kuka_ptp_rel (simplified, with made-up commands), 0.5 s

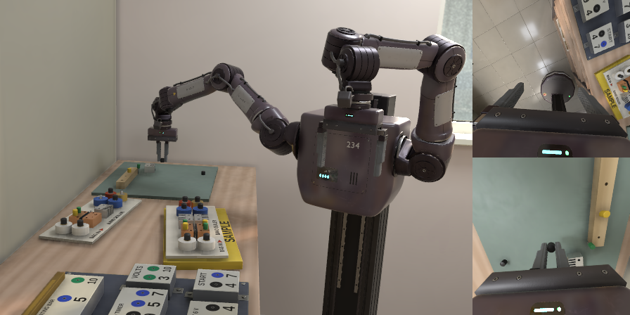R joints 24 129 -105 61 -26 63 27, -66 -794 90, 0 0 -100, 49 -87 0, 15. L joints 156 5 -143 76 -84 72 130, 493 137 318, 0 0 -100, 0 -100 0, 110. Torso joints 613. Base. Camera 1520 465 560, -84 -49 -22, -51 86 5

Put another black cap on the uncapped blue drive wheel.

R: PTP_REL {A1 -12.54, A2 5.15, A3 17.08, A4 12.17, A5 1.50, A6 -3.76, A7 4.96}
R: GRIP(11.5)
L: PTP_REL {A1 0.08, A2 0.19, A3 0.28, A4 0.25, A5 -0.02, A6 -0.22, A7 0.23}
